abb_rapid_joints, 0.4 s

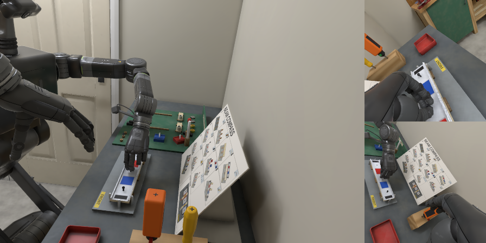R joints 109 55 -70 70 108 -93 -28, 520 -343 327, 0 0 -100, 63 78 0, 96, tips 15 -12 123, 21 106 124, 4 106 125, -13 107 122, -28 104 102. L joints 96 27 -101 86 109 -44 -23, 506 -9 60, -3 -4 -100, -26 96 -3, 1, tips 15 -38 125, 24 -54 126, 6 -54 125, -10 -41 62, -22 -39 56. Torso joints 273. Base. Camera 846 -651 593, -23 87 -43, 94 31 11
T_ROB_R: MoveAbsJ [109.2,55.3,-69.9,70.3,107.8,-92.6,-28.2], vmax, fine, tool0;
T_ROB_R: g_MoveTo 96.0;
T_ROB_R: Set_thumb [14.9,-12.1,123.1];
T_ROB_R: Set_index [21.1,105.6,124.2];
T_ROB_R: Set_middle [3.9,106.3,125.3];
T_ROB_R: Set_ring [-12.5,106.7,121.6];
T_ROB_R: Set_little [-28.2,104.4,102.2];
T_ROB_L: MoveAbsJ [95.5,26.6,-100.5,86.5,108.8,-44.1,-22.5], vmax, fine, tool0;
T_ROB_L: g_MoveTo 0.8;
T_ROB_L: Set_thumb [14.8,-38.3,124.6];
T_ROB_L: Set_index [23.5,-54.2,125.8];
T_ROB_L: Set_middle [6.1,-54.1,125.0];
T_ROB_L: Set_ring [-9.8,-41.1,62.3];
T_ROB_L: Set_little [-21.7,-39.2,56.4];
Set_torso [273.4];
Set_base [0.0,0.0,0.0];

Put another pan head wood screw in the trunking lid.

T_ROB_R: Set_thumb [14.9,-12.0,123.1];
T_ROB_L: MoveAbsJ [92.8,27.6,-98.3,85.0,111.8,-44.4,-26.2], vmax, fine, tool0;
T_ROB_L: g_MoveTo 0.0;
T_ROB_L: Set_thumb [14.5,-40.3,124.2];
T_ROB_L: Set_index [23.1,-52.6,125.3];
T_ROB_L: Set_middle [6.0,-52.8,124.4];
T_ROB_L: Set_ring [-9.9,-41.2,62.2];
T_ROB_L: Set_little [-21.5,-39.2,56.3];
Set_base [0.0,-0.1,0.0];
